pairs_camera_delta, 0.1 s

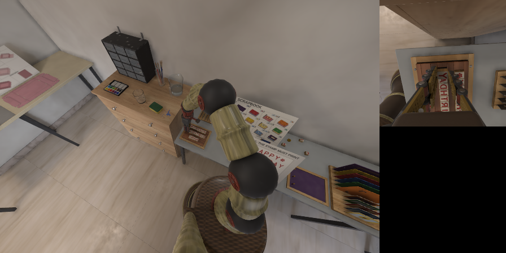R -13 11 1022, 0 50 86, 45 -77 45, 25. Base. Camera 959, 0 -50 -86

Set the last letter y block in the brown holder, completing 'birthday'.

position x=+0 y=+1 z=+0 rotation rx=-0.1 ry=-0.2 rz=-0.4 grip=-5 | base forward=+0 left=+0 turn_left=+0.0
